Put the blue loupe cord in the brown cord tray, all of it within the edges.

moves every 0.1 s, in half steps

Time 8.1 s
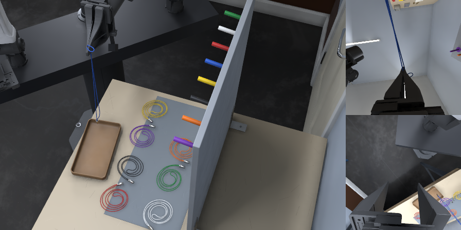C556 R370766448500600500590500544075 L447715438472483406596499471000

L499502508
hold
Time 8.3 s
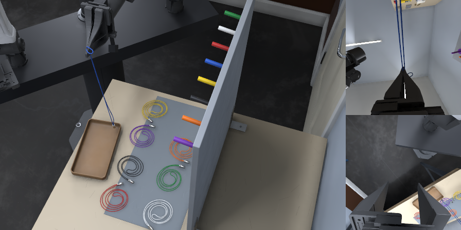C556 R370766448500600500590500544075 L446716438471484406596499471000

hold
hold
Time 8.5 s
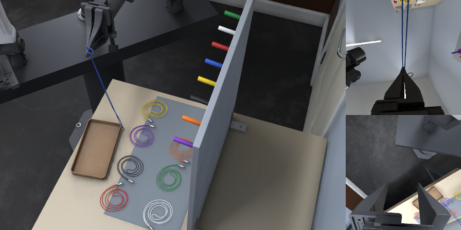C556 R370766448500600500590500544075 L447716438471484406596499471000

L506486505497502503500
hold
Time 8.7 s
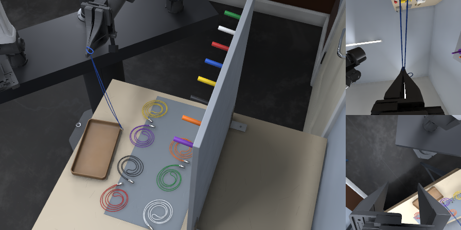C556 R370766448500600500590500544075 L447716438471484406595499470000

hold
L504486506
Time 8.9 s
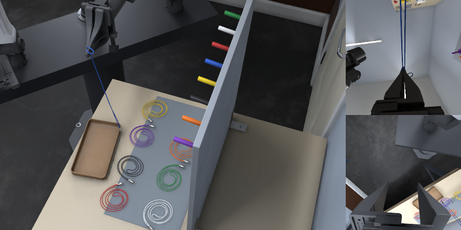C556 R370766448500600500590500544075 L447716438470484406595499470000

hold
hold
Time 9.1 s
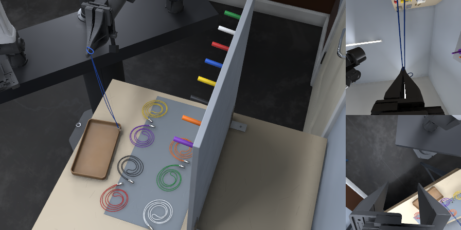C556 R370766448500600500590500544075 L447716438470484406595499470000

hold
hold
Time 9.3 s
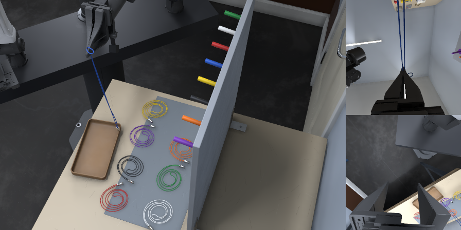C556 R370766448500600500590500544075 L447716438470484406595499470000

hold
hold
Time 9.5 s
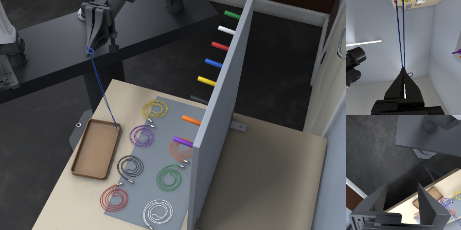C556 R370766448500600500590500544075 L447716438470484406595499470000

hold
hold
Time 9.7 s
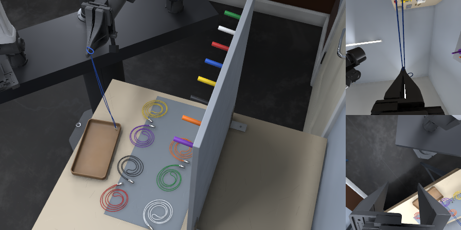C556 R370766448500600500590500544075 L447716438470484406595499470000

hold
hold
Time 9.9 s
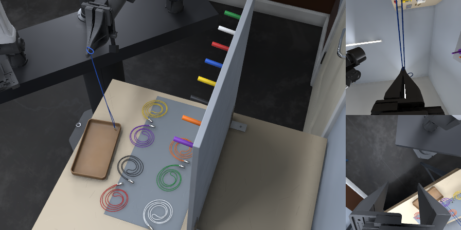C556 R370766448500600500590500544075 L447716438470484406595499470000

hold
hold
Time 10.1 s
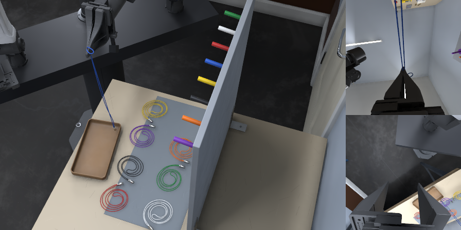C556 R370766448500600500590500544075 L447716438470484406595499470000

hold
hold
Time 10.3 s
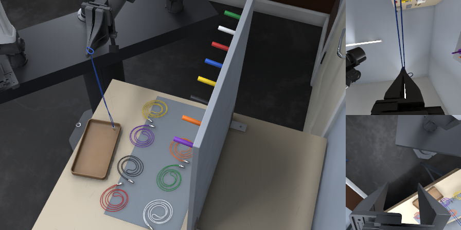C556 R370766448500600500590500544075 L447716438470484406595499470000

hold
hold
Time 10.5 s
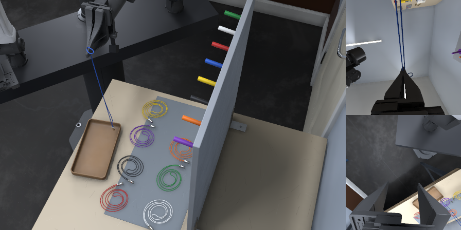C556 R370766448500600500590500544075 L447716438470484406595499470000

hold
hold
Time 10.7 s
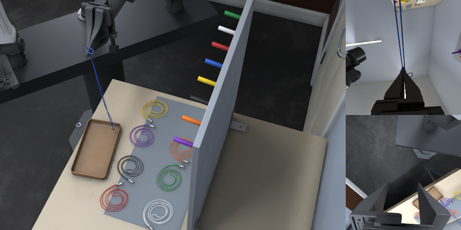C556 R370766448500600500590500544075 L447716438470484406595499470000

hold
hold
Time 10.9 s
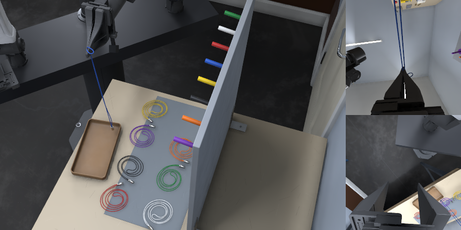C556 R370766448500600500590500544075 L447716438470484406595499470000

hold
hold
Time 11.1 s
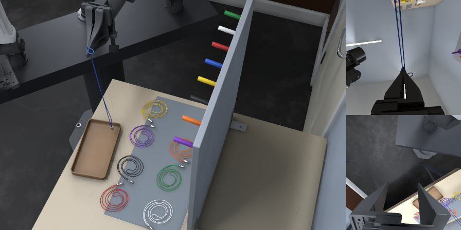C556 R370766448500600500590500544075 L447716438470484406595499470000

hold
hold
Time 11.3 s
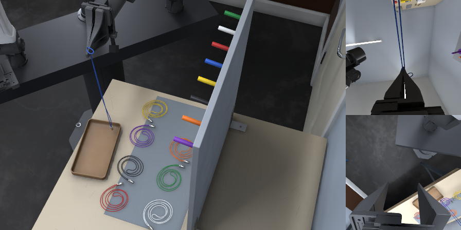C556 R370766448500600500590500544075 L447716438470484406595499470000

hold
hold
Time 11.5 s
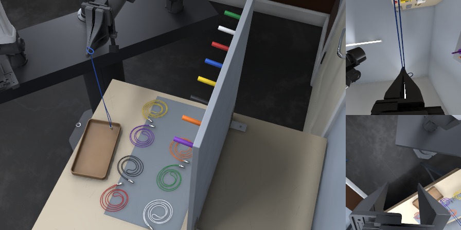C556 R370766448500600500590500544075 L447716438470484406595499470000

hold
hold
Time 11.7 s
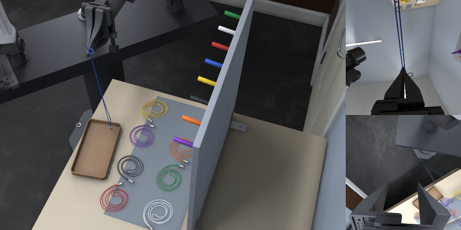C556 R370766448500600500590500544075 L447716438470484406595499470000

hold
hold
hold
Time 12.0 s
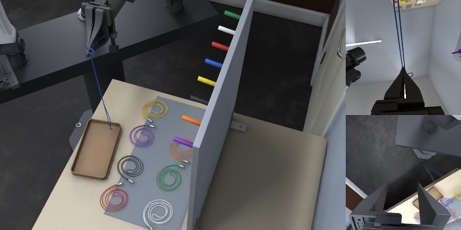C556 R370766448500600500590500544075 L447716438470484406595499470000

L502496505
L501510503
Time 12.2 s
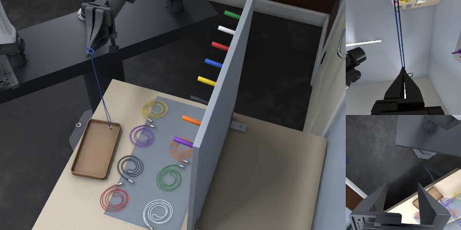C556 R370766448500600500590500544075 L447716438470484406595499470000

L500530496499500502500
L494546484502500501500
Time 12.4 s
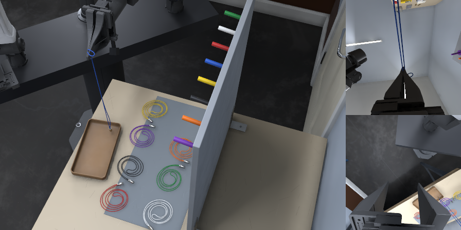C556 R370766448500600500590500544075 L446719438471483406595500470000

L489552456504500500500
L485554430507500499500
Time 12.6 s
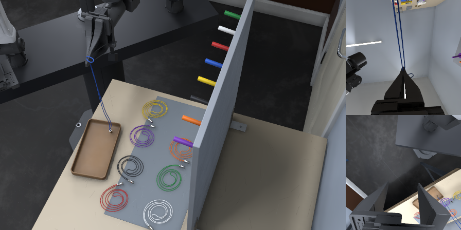C556 R370766448500600500590500544075 L446722435470484406595500470000

L486544410507500499500
L487530402
